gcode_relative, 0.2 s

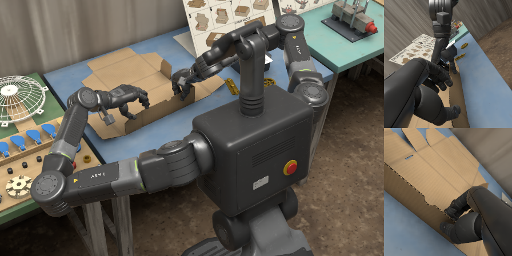R 476 -54 55, 1 0 -100, 98 20 1, 0, tips 16 42 123, 21 54 126, 5 53 124, -13 50 121, -27 50 109. L 433 134 112, 4 -47 -88, -8 88 -47, 36, tips 15 -21 125, 21 -72 125, 4 -72 125, -13 -73 121, -28 -75 109. Base. Camera -655 684 1211, 59 -41 -69, -55 -84 3

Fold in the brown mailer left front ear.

T1 G91 G1 X-0.9 Y-0.8 Z-0.1
T2 G91 G1 X0.0 Y0.0 Z0.0 A0.0 B0.0 C0.0 S36.8
